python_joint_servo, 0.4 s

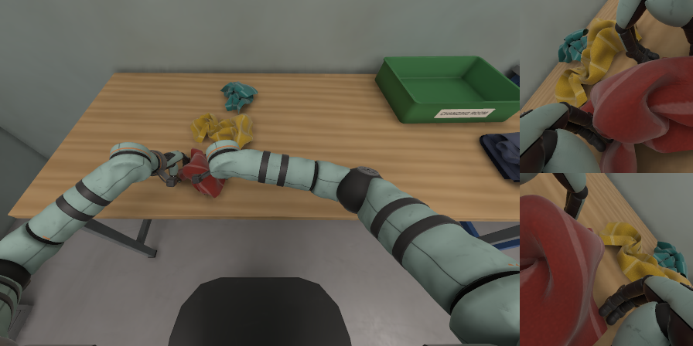R joints 68 9 -66 81 50 -92 96, 502 114 12, 1 0 -100, 97 24 1, 40, tips 13 13 104, 18 66 105, 4 65 105. L joints 26 51 -26 114 59 -80 54, 490 245 15, 0 0 -100, -97 24 0, 41, tips 12 -12 104, 18 -66 105, 3 -66 105. Torso joints 225. Base. Head 0 48. Camera 145 1 536, 55 0 -83, 0 -100 0
right.servo_j([1.181, 0.156, -1.150, 1.411, 0.873, -1.612, 1.669])
right.gripper.move(0.040)
right.move_thumb(0.013, 0.013, 0.104)
right.move_index(0.018, 0.066, 0.105)
right.move_middle(0.004, 0.065, 0.105)
left.servo_j([0.452, 0.898, -0.447, 1.996, 1.031, -1.400, 0.946])
left.gripper.move(0.041)
left.move_thumb(0.012, -0.012, 0.104)
left.move_index(0.018, -0.066, 0.105)
left.move_middle(0.003, -0.066, 0.105)
torso.move(0.225)
base.move(0.000, 0.000, 0.000)
head.move(-0.001, 0.839)

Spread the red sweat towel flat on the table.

right.servo_j([1.181, 0.154, -1.151, 1.403, 0.876, -1.608, 1.665])
right.gripper.move(0.041)
right.move_thumb(0.013, 0.012, 0.104)
right.move_middle(0.004, 0.066, 0.105)
left.servo_j([0.451, 0.895, -0.449, 1.989, 1.026, -1.394, 0.940])
left.gripper.move(0.042)
left.move_thumb(0.013, -0.012, 0.104)
left.move_index(0.018, -0.067, 0.105)
head.move(-0.002, 0.839)
